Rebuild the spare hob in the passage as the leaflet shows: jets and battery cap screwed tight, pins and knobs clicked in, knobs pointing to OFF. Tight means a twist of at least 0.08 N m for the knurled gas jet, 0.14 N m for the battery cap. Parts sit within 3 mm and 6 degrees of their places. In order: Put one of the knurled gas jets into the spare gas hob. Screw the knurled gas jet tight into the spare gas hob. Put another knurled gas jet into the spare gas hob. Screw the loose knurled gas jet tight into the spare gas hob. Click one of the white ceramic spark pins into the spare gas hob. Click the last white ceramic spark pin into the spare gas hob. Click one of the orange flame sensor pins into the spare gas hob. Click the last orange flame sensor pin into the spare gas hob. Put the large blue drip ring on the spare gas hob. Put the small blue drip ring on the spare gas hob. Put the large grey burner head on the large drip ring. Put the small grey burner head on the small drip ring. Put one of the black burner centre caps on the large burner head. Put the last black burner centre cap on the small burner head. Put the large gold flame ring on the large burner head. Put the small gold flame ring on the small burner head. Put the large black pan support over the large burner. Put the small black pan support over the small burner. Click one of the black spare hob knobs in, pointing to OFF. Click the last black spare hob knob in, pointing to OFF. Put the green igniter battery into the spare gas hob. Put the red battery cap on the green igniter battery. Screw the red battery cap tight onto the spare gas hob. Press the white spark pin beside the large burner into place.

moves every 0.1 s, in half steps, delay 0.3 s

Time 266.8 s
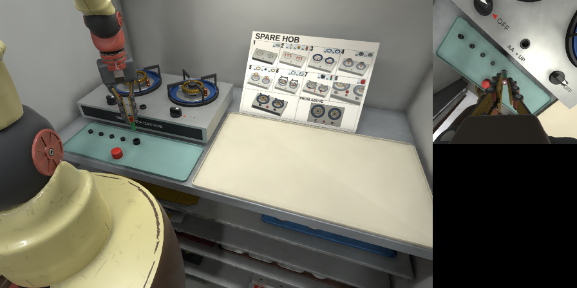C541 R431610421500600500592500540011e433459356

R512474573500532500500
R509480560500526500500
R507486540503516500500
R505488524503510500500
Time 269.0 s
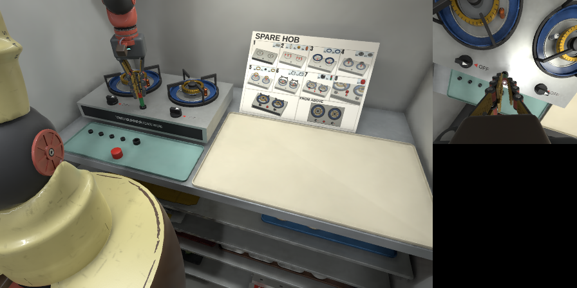C541 R434605445500600500600500507011e435464368

R503514498
R502514496
R502514496
R500512497
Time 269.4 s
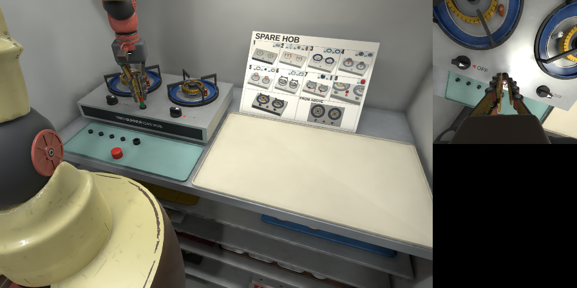C541 R434608445500600500600500506011e435466370

R500512497
R500512497
R502510499
R502504499
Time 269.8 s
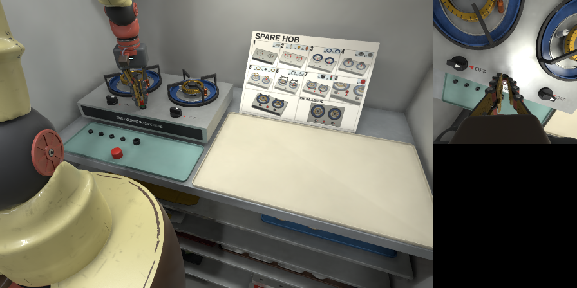C541 R434612445500600500600500506011e435468372

hold
R502498496
hold
R500496497500500500515
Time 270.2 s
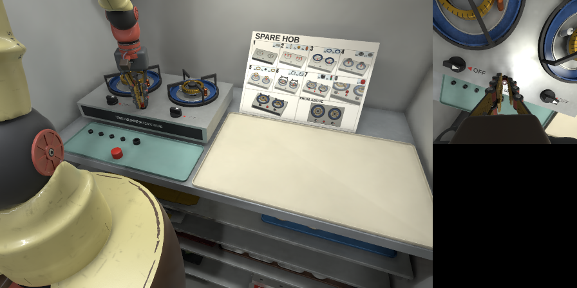C541 R434614445500600500600500506011e435469373

hold
hold
hold
hold
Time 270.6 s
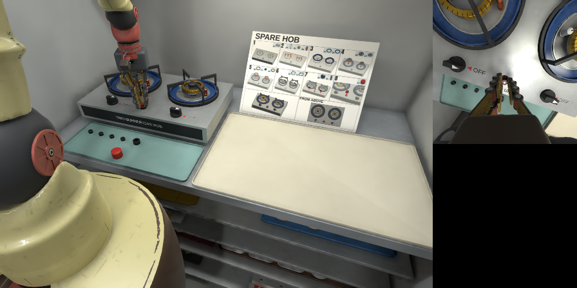C541 R434614445500600500600500506011e435469373

hold
hold
hold
hold
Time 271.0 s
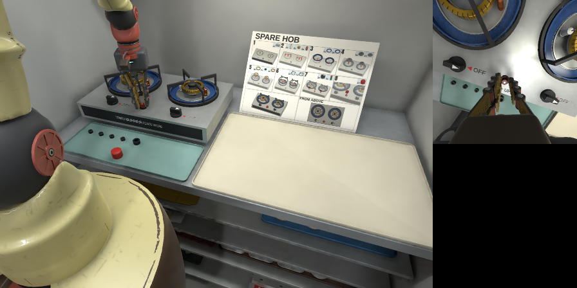C541 R434614445500600500600500506026e435469373

hold
R503484498
R501472494500500500517
R496458481502504499500
R488456459500508500500
R476470431500514500500
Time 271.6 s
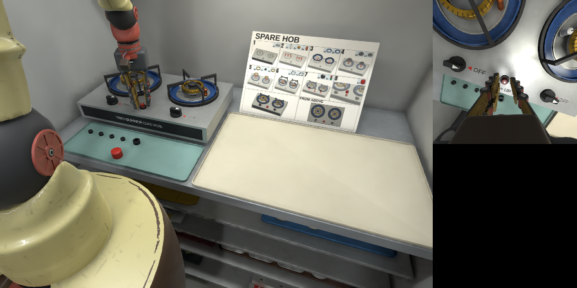C541 R434613445500600500600500506026e435468371

R466494406500520500500
R462522394500524500500
R462540394498524501500
R466552403498522501500
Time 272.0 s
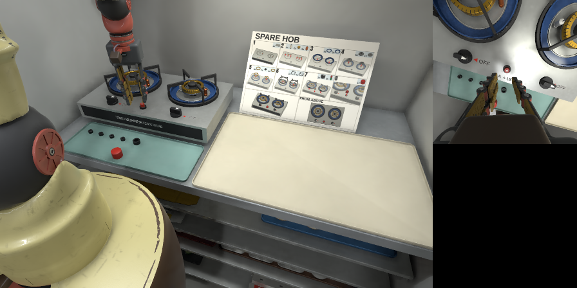C541 R431606435500600500600500498043e432460360

R472554414498520501500
R477548428498516501500
R480538443498512501500
R488524459500508500500
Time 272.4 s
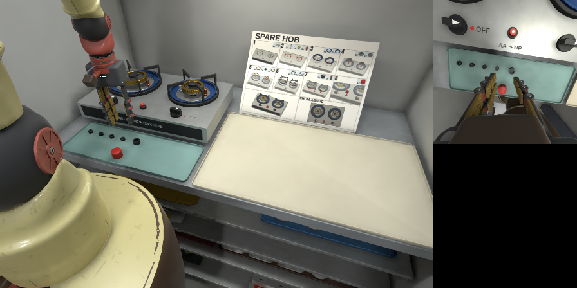C541 R423614416500600501599500483043e430460355

R493514473500506500500
R498504487
hold
hold
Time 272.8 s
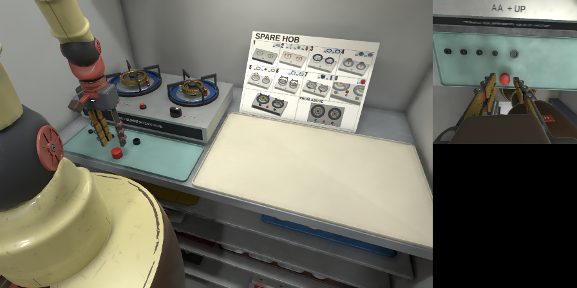C541 R419623404501600500597500474043e427462355

R502496499
hold
hold
hold
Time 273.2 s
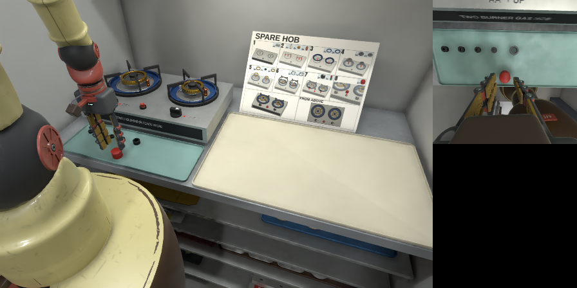C541 R418624402500600500596500473043e426462355

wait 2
R502508499
R502520499
R502528499
R500530500501500502477
R502522499
R502512496500500500500
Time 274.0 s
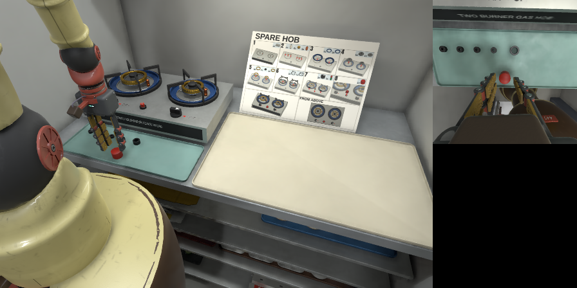C541 R418626402500600500596500473043e426464357

R502502496
hold
hold
hold
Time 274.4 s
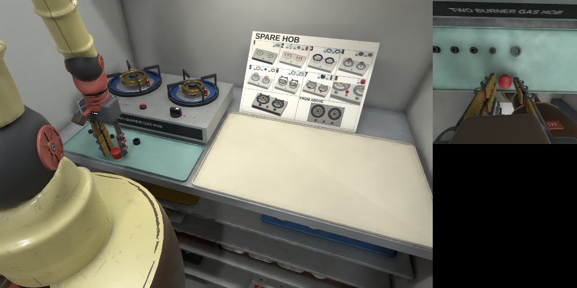C541 R418632403500600500596500473043e426467361

hold
hold
R502490499
R502482499
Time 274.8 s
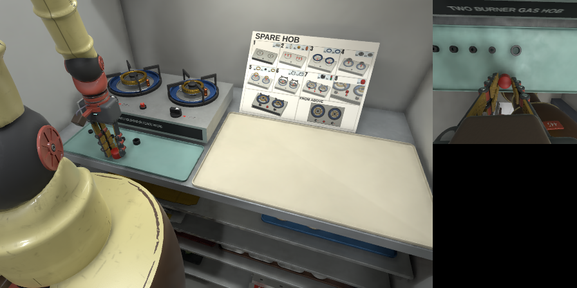C541 R418632403500600500596500473030e426467361

R502478499
R500480497
R500488497
hold
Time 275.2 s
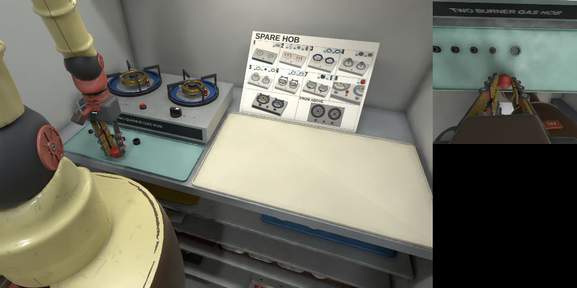C541 R418630403500600500596500473030e426465359

hold
hold
R502482499500498500500
R503468500500494500500
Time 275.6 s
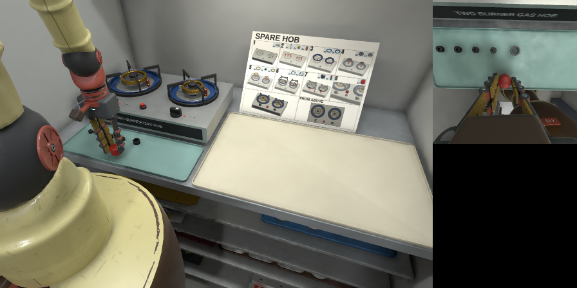C541 R418628403500600500596500473030e426465359

R505462511501476502500
R511464522501456502500
R512468531500444500500
R512474533500440500500
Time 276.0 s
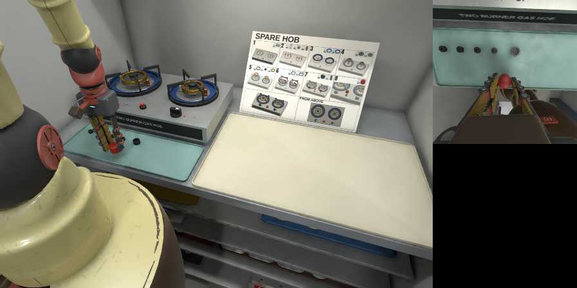C541 R418625403500600500597500475030e426463356

R512478531500440500500
R512476531500440500500
R512476531502440499500
R512476531502440499500
